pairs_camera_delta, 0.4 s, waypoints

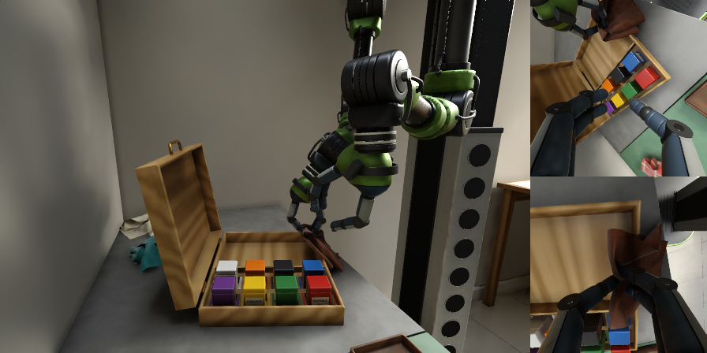R 112 150 759, 0 98 22, 100 -1 4, 0, tips 0 -7 143, 12 7 145, -12 7 145. L 115 68 507, -36 70 61, 53 70 -49, 30, tips 0 24 145, 12 -23 146, -12 -23 147. Base. Camera 399, 0 -98 -22

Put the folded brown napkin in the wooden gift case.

R: position x=-54 y=+3 z=+0 rotation rx=-0.3 ry=+1.5 rz=+0.6 grip=+1 thumb thumb_x=+0 thumb_y=+2 thumb_z=-1 index index_x=+0 index_y=-1 index_z=-1 middle middle_x=+0 middle_y=-3 middle_z=-1 | L: position x=+0 y=+0 z=+0 grip=+1 thumb thumb_x=+0 thumb_y=+0 thumb_z=+0 index index_x=+0 index_y=+0 index_z=+0 middle middle_x=+0 middle_y=+0 middle_z=+0 | base forward=+0 left=+0 turn_left=+0.0
